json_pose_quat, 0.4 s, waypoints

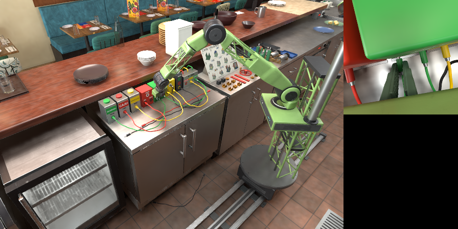R 981 -39 904, 17 -37 -91, -71 -69 15, 12. Base. Camera 762 1442 1913, 6 -79 -61, -100 -7 -1
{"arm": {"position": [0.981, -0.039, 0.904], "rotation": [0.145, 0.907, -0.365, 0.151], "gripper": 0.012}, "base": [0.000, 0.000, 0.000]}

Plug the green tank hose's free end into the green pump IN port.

{"arm": {"position": [0.992, -0.054, 0.903], "rotation": [0.149, 0.904, -0.365, 0.166], "gripper": 0.001}}
